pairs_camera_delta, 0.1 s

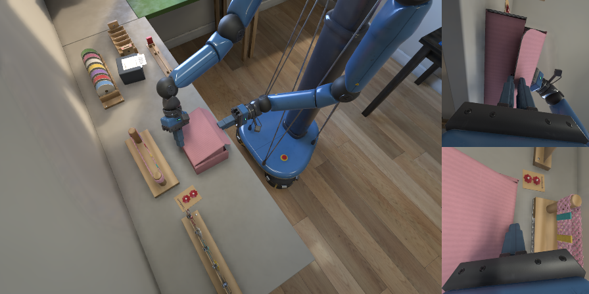R -163 -16 913, 11 86 50, -64 45 -62, 0. L -1 -89 961, -86 46 -20, -3 -45 -89, 12. Base. Camera 1672, -2 -45 -89

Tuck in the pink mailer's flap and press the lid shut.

R: position x=+5 y=+0 z=+5 rotation rx=+0.7 ry=+0.8 rz=-0.9 | L: position x=-12 y=+0 z=-16 rotation rx=+2.9 ry=+4.0 rz=-2.1 grip=-3 | base forward=+0 left=+0 turn_left=+0.0
